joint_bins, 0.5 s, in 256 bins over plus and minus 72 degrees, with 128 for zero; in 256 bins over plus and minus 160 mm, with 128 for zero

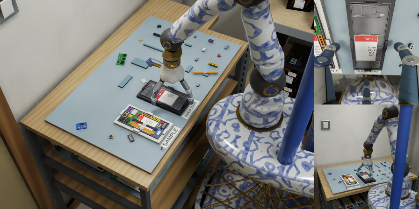R joints -25 11 -22 133 7 37 123, 378 24 59, 0 0 -100, -59 -81 0, 139, tips 0 -76 147, 68 39 147, -67 39 147. Torso joints 486. Base. Camera -15 966 1120, 29 -61 -74, -91 -40 -3

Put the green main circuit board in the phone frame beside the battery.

134 137 126 115 133 132 126 181 128 135 128 116 121 128 141 121 128 128 128 128 128
